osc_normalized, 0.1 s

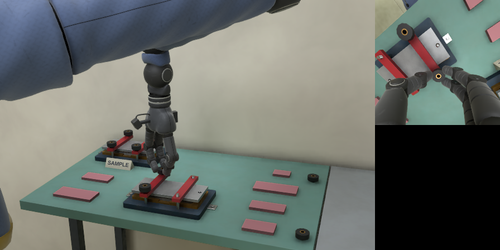R 660 59 873, 1 0 -100, 19 98 0, 19, tips 0 -22 176, 15 20 178, -15 20 178. Base. Camera -57 -875 1376, 62 72 -31, 75 -66 -2

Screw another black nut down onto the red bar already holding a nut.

[0.000, -0.003, 0.000, 0.000, 0.000, 0.000, 0.95, 0.000, 0.000, 0.000, 0.000, 0.000, 0.000, 0.000, 0.000, 0.000, 0.000, 0.000, 0.000]
